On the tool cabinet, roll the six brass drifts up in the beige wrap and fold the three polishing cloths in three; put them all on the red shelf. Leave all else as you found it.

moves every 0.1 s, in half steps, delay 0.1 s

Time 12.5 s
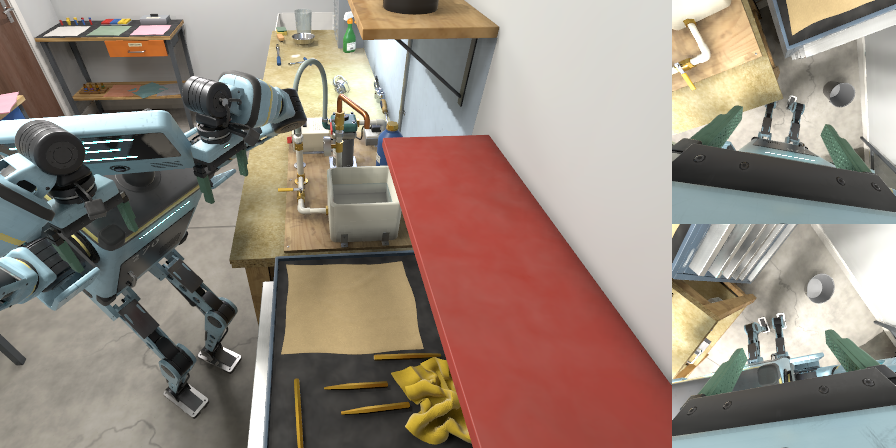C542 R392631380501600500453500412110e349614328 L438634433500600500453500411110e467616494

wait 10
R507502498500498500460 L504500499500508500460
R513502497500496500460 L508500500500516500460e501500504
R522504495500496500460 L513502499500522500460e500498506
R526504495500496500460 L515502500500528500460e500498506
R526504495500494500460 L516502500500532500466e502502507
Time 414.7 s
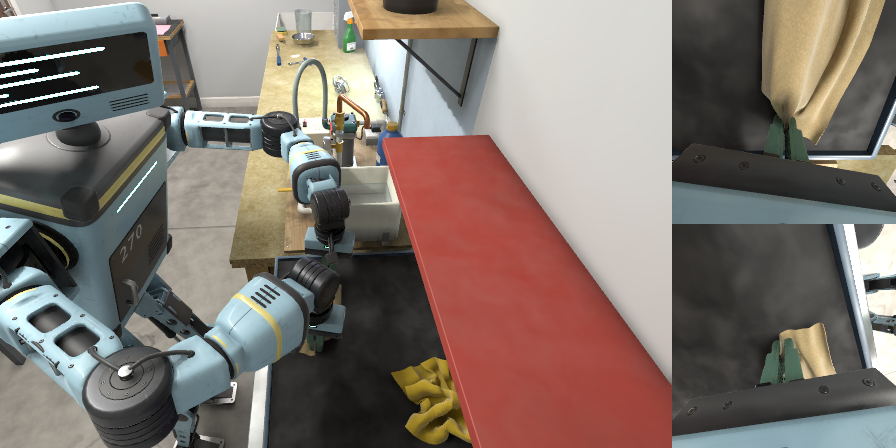C542 R491684360500600501401500516004e439620304 L498685412499600500401500514005e464626481

hold
hold
hold
hold
hold
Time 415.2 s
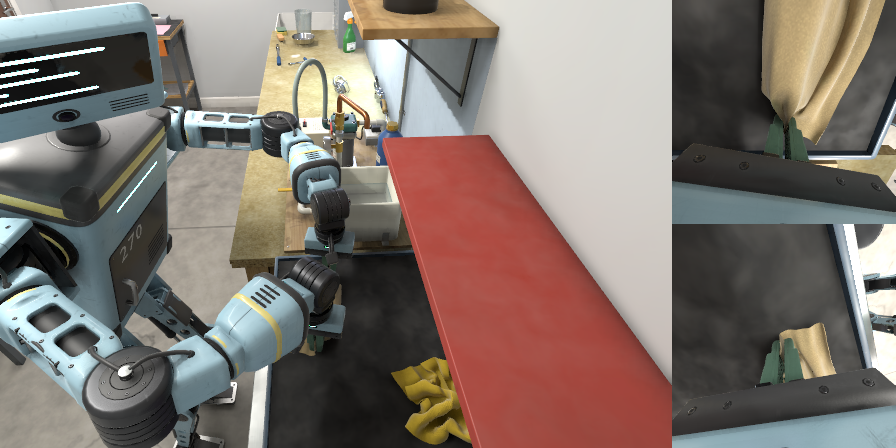C542 R491684360500600501401500516004e439620304 L498685412499600500401500514005e464626481

R501500498 L501500504
R501496498 L501496502
R501490498 L501490502
R501484498 L501486502
R500482500 L499482502
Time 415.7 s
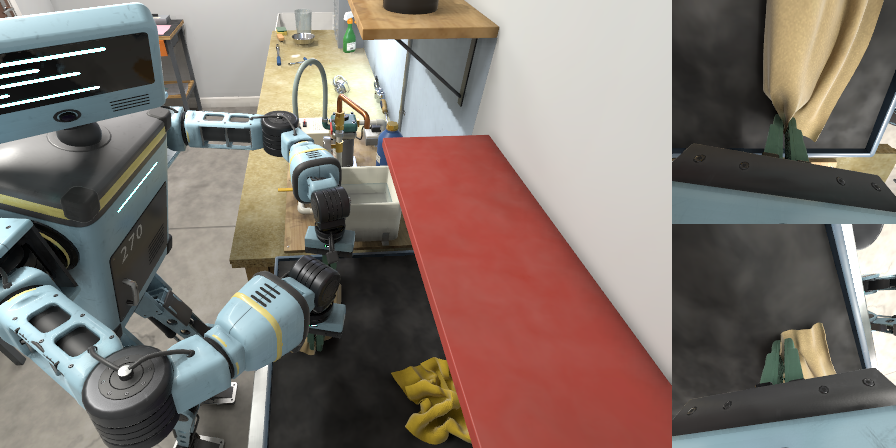C542 R492683360500600501401500516004e439619303 L498683412499600500401499514005e464625481

R500482500 L499482502
R500482500 L500482500
R500482500 L500484500
R499482502 L500482500
R499482502 L500482500
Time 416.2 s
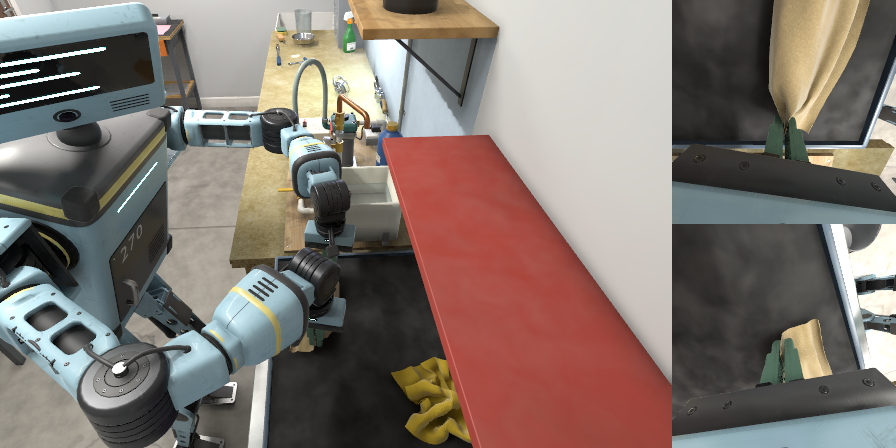C542 R492678360500600501401500516004e439617303 L498679412499600500401499514005e464623481

R500482500 L500484500
R500486500 L500486500
R500488500 L500488500
R500492500 L498492499
R500494500 L498494499
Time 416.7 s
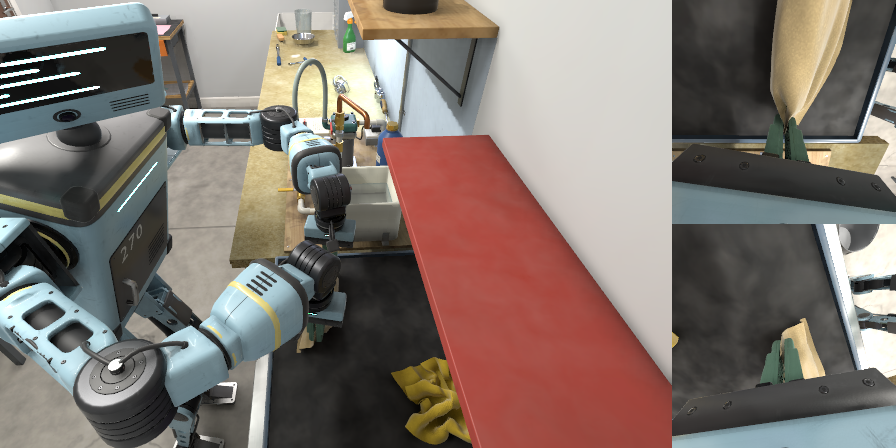C542 R492675360500600501401500516004e439615303 L498675412499600500401499514005e464621481

hold
hold
hold
hold
hold
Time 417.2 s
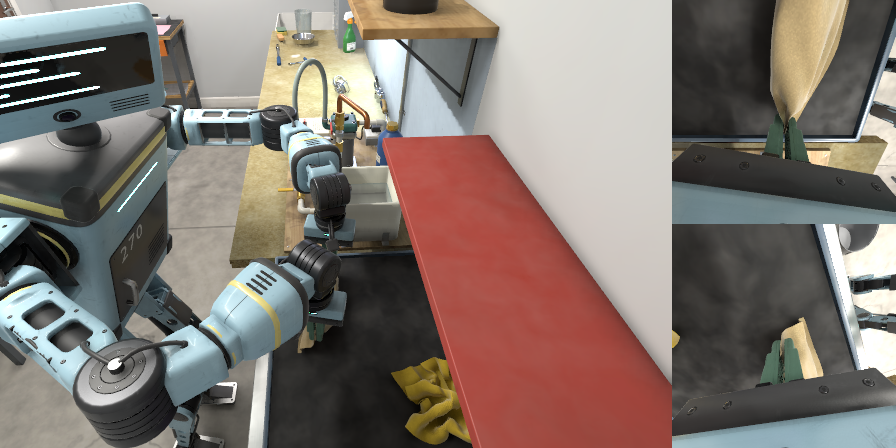C542 R492674360500600501401500516004e439615304 L498675412499600500401499514005e464621480

hold
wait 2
R499490498499498498500 L499490498499498496500
R497480495499496496500 L497478497500496494500
R494470492498494493500 L493466494498496491500
R492466492498492491500 L492462492498496491500
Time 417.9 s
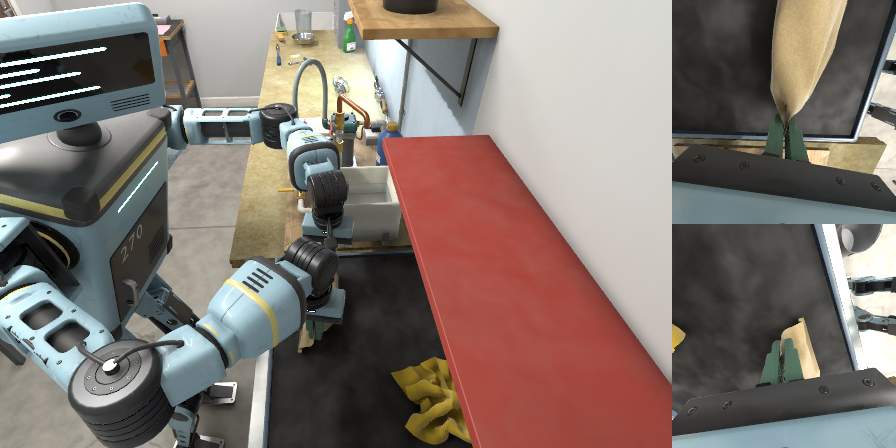C542 R491671359503600499401503513004e438613302 L497671411504600500401504512005e464619481

R494462492499494489500 L492460492499496489500
R494458490499498489500 L490458491499498489500e498470506
R494456490499498489500 L490456491497498489500e499468504
R494456490499498487500 L492456492499498487500
R496454491499500487500 L494454492499498487500
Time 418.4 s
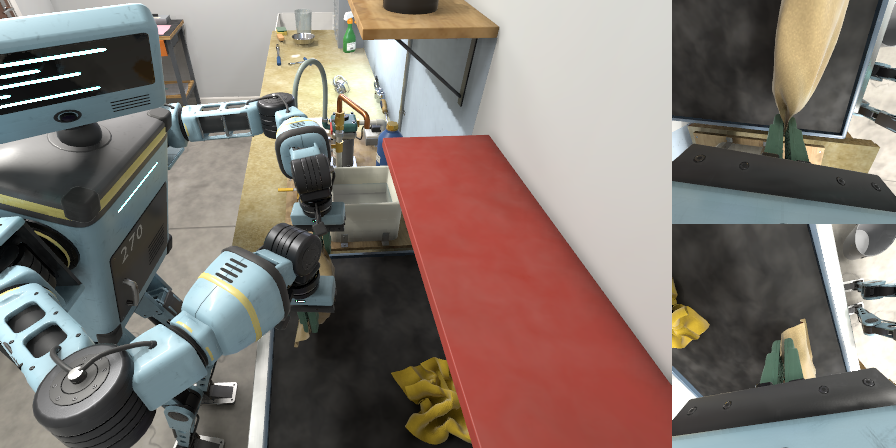C542 R490660357514599498401514510004e433608297 L495660408514599499401514509005e463612482

R497454489499500487500 L494454490497500487500
R497456489498498485500e479474484 L494456490497500487500
R499456489498498485500 L494456490500498485500
R500454492500498485500 L494454490500498485500
R501456490499498487500 L496456491500498485500
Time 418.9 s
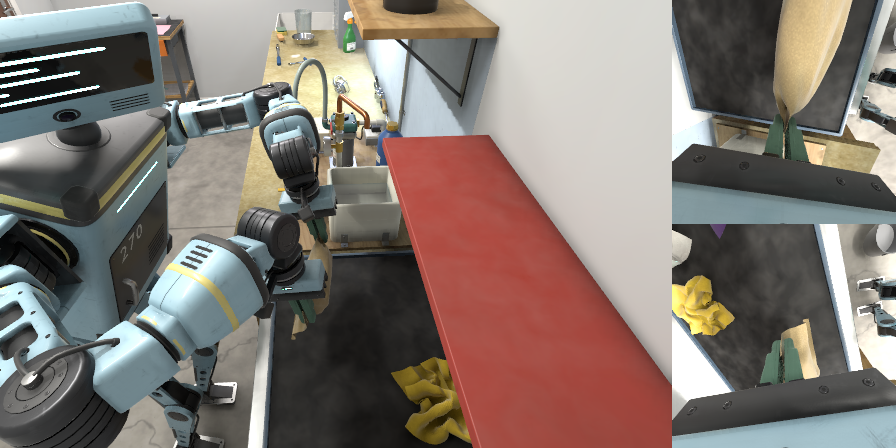C542 R489648354527596498404527508004e429603293 L493648405527596498404527508005e462605481

R501454490498498485500 L498454491498498485500
R501452490498498483500 L499454489498498485500
R501454488498498483500 L499454489498498483500
R501454488500498484500 L497454489498498483500
R503454488500498484500 L496454491498496483500e491466494
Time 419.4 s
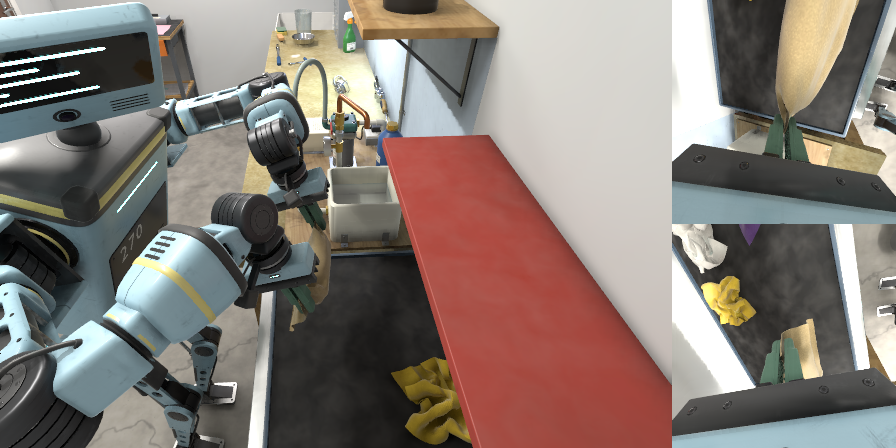C542 R489636351540591497409540506004e424599290 L493636403541591497409541506005e461598480

R503454488498498483500 L496454491500496484500e490464491
R501454488498498483500 L497454489500498484500
R501452488498498483500 L497452489498498483500
R503452488498498483500e477486486 L498454491499498481500
R503454490499498481500e476484488 L498454491499498481500
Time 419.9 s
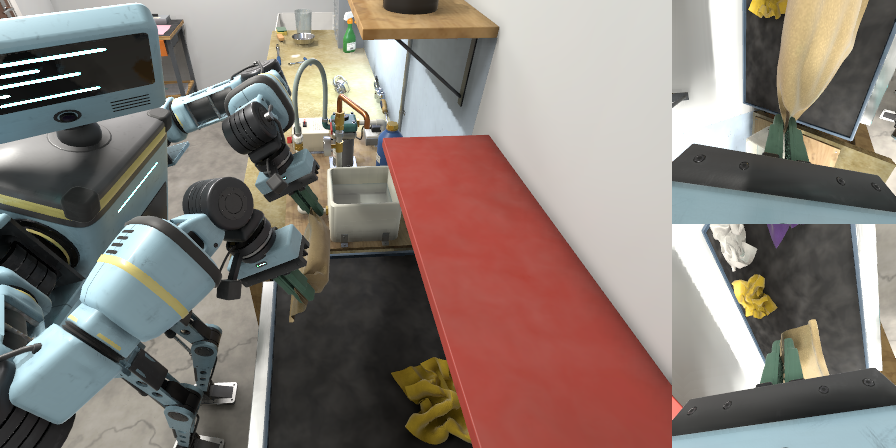C542 R490624348554584497416554504004e419596287 L492624400555584498416555503005e458590477

R503452490501498482500 L497452489499496481500
R503454490500496484500 L497454489499496481500
R503452488499496481500 L498452491501496482500
R503452490499498481500 L498452493500498484500
R502452492501498482500 L498452493498498483500
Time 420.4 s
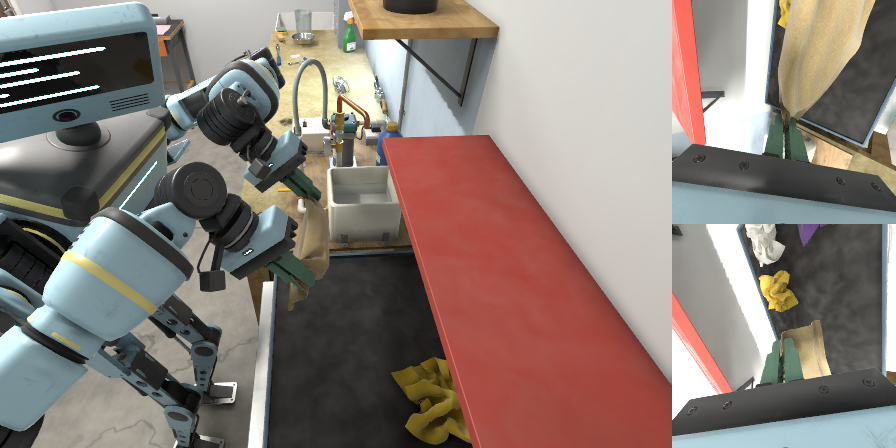C542 R491611346567574499426567501004e414594284 L492611397568574499426568501005e455583473

R504452493500498484500 L498452493499496481500
R506452493500498484500 L500452494501496482500
R508452492500496484500 L502452494500498484500
R512454493500496484500 L507452496500498484500
R518454496500498484500 L511454497500496484500e483474493
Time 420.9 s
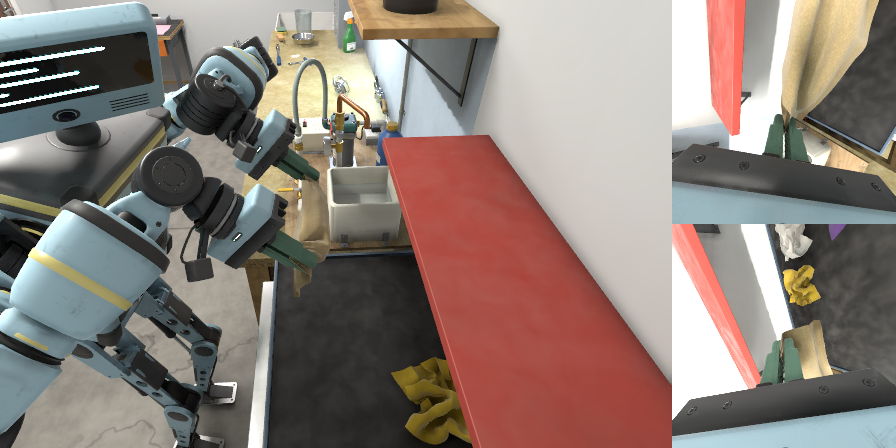C542 R493599344578563501437578499004e411593283 L492598395578562501438578499005e452577470

R521456497500498484500 L517458498500496485500
R525458498500498485500e500490506 L519458499500498485500
R528460497500498485500e501490504 L523460498500498485500
R530462498500496485500e503494505 L525462500499496487500
R532464498501496488500 L527464501501496488500
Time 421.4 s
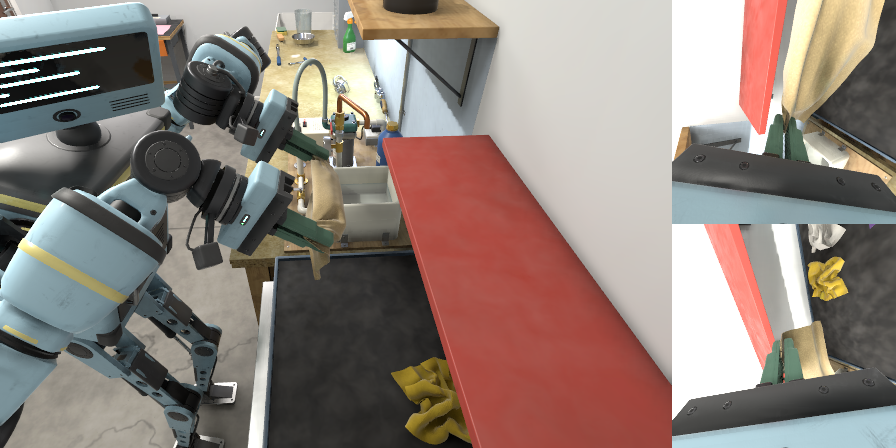C542 R500588343585552503448585498004e412591284 L498588394585552504448585497005e449572468

R533466499501498488500 L529464499501498488500
R533466500501498488500 L529466499501498488500
R533466500501498488500 L527468501501498488500
R529470499501498490500 L524470502499498489500
R525476500500498492500 L520474501498498491500
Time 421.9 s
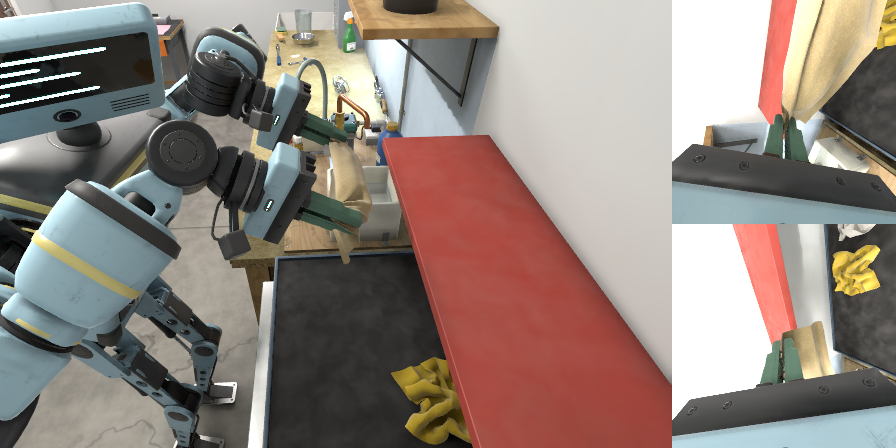C542 R509579343590544506456590497004e415590287 L506579394590544506457590497005e447571466

R517482498500500492500 L516480502500498494500
R513486499 L510486501502498494500
L504492501
R500496500501500498500
L499498502
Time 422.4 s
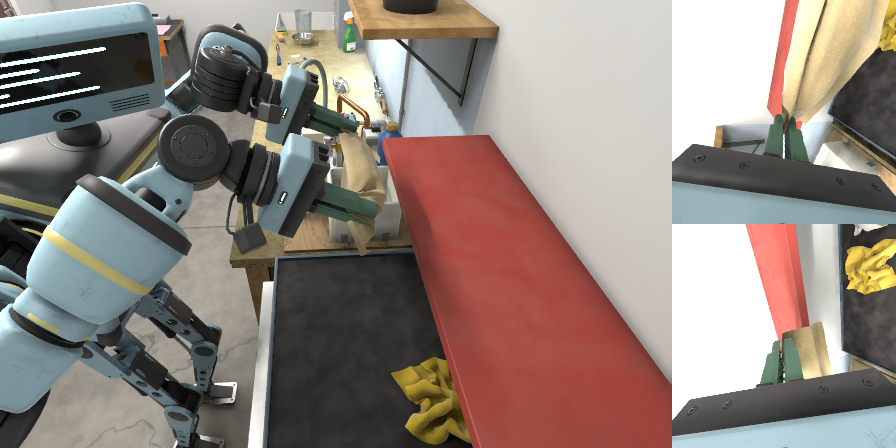C542 R512576343591541506459591497004e417590288 L508576395591540507460591497005e447570465

hold
hold
hold
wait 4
R509498504 L509498504
R521498508501498498500 L520498510499500498500
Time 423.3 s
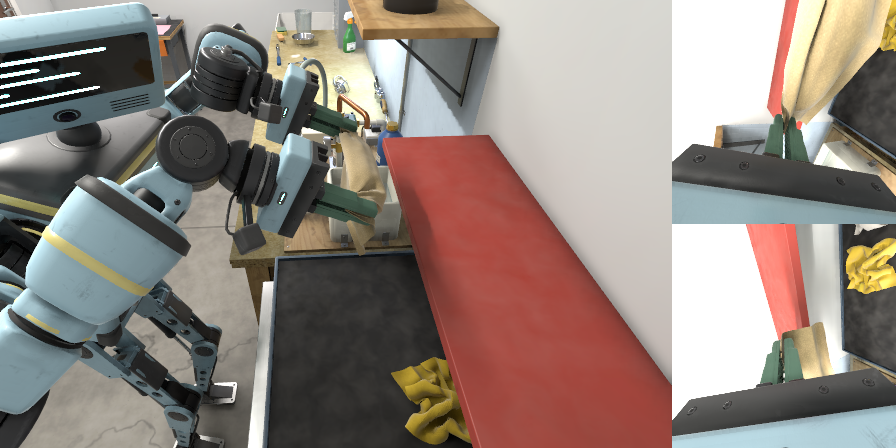C542 R512576343591541506459591497004e417589289 L508576394591541507460591497005e447571465

R530498512501498496500 L529500514
R533498515502500494500 L537500516499500496500
R537498516 L539498517
R539498517501500496500 L541498517501500496500
R541498517500500494500 L541498517502502494500e506506510
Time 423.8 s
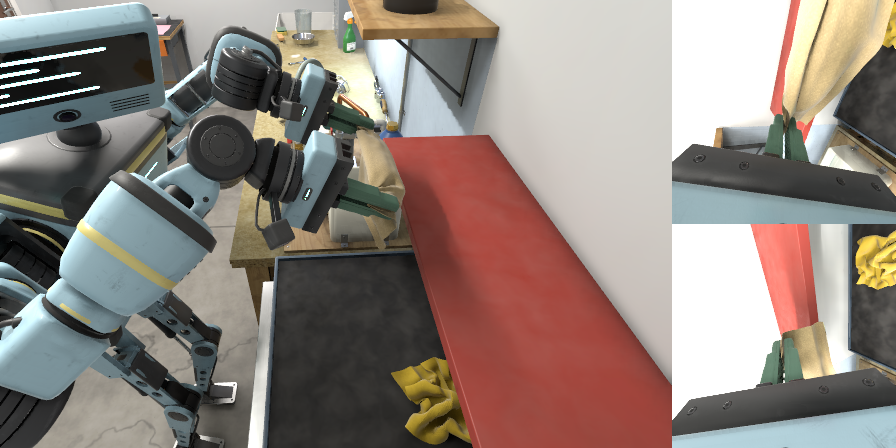C542 R521576347592539507461592497004e423590294 L517576398592539507461592497005e449573467

R542498515e521496524 L541500517e504504509
R540498515501500496500 L543498518499500496500
R540496515501500496500 L541496517
R542500515499500496500 L542498515499500496500
R542500515 L543498516
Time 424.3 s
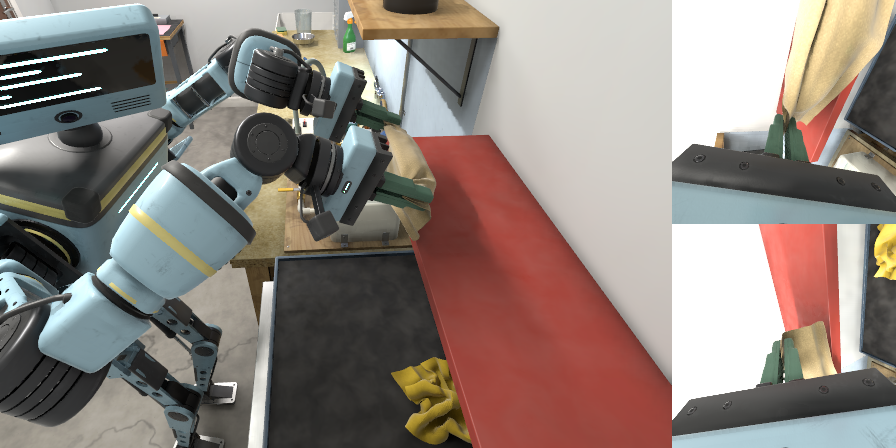C542 R533576352593536507464593497004e430589301 L529576402593536506464593497005e451576468

R542500515501502496500 L543500516501500496500
R540498515 L542498515
R540498513501500496500 L542498515499500496500
R540498513 L542498515499500496500
R542500513501500496500 L542500513
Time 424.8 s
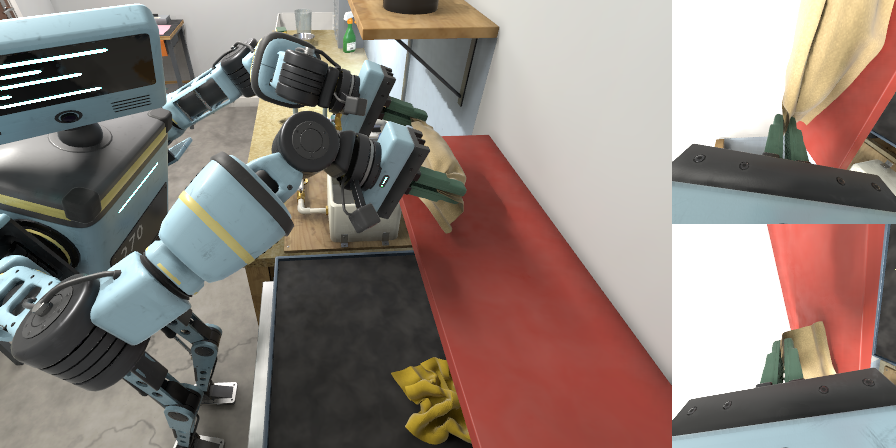C542 R544576356594534507466594498004e437589311 L541576406594534506466594497005e453579467

R542500513 L542500513499500496500
R542500513499500496500 L542500513
R540500513 L542500515
R540500513501500496500 L542500513501500496500
R541502511 L541502511
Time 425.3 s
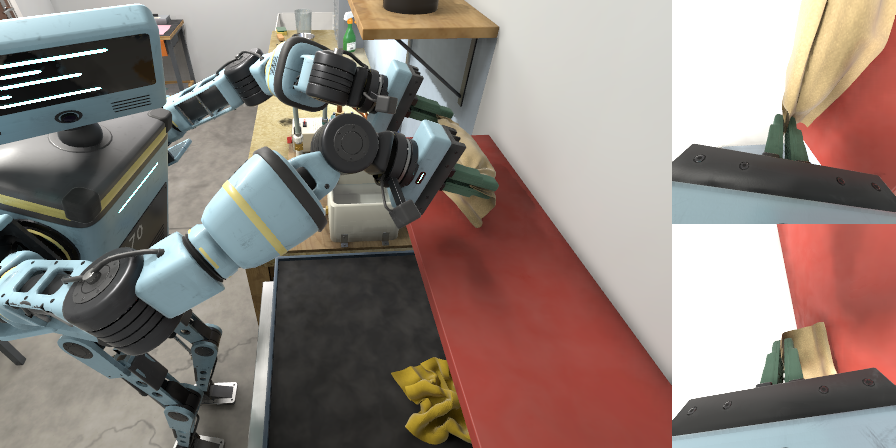C542 R556577359594532507468595497004e443590322 L553577410594532506468595498005e455584463

R543504509 L541504511
R541506509 L541508509499500498500
R533512509 L535512507
R526514505499502498500 L528512505
R518510503 L518510503
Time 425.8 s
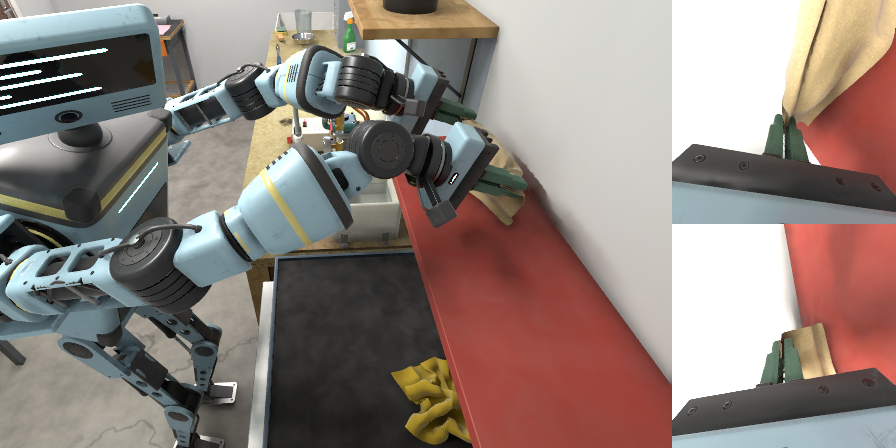C542 R567580362595532507468595498004e447592336 L564580413595531506469595498005e455588455

R512508501 L512506501
R506502502 L506502502
hold
hold
hold
